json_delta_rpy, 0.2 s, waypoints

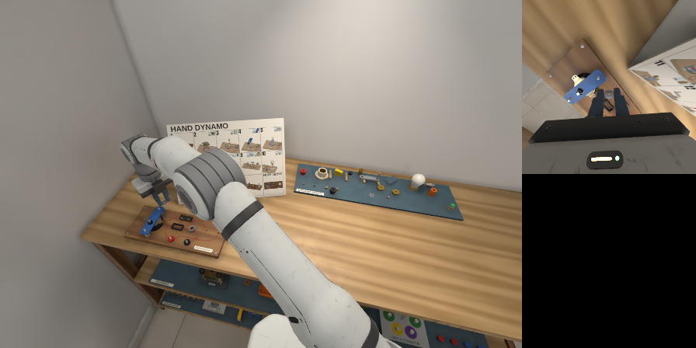R 421 613 95, 0 -1 -100, 85 -53 0, 18. Base. Camera 3 169 730, 69 16 -71, 23 -97 0

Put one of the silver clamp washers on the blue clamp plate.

{"arm": {"position": {"x": -6.8, "y": 25.1, "z": -16.3}, "rotation": {"roll": 0.4, "pitch": 0.0, "yaw": 0.0}, "grip": 0.10}}
